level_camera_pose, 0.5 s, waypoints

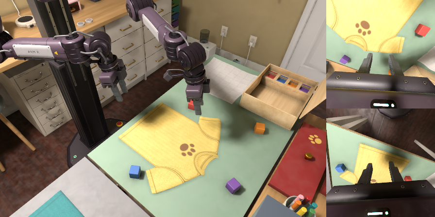R -160 592 653, 21 98 -5, 25 0 97, 40. L 124 591 581, 20 98 -5, 25 0 97, 40. Base. Camera 759, -1 72 70, 100 1 0
R460648413521598495525500597040 L531648395520598495525500597040 B500500500

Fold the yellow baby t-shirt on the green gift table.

B527558399
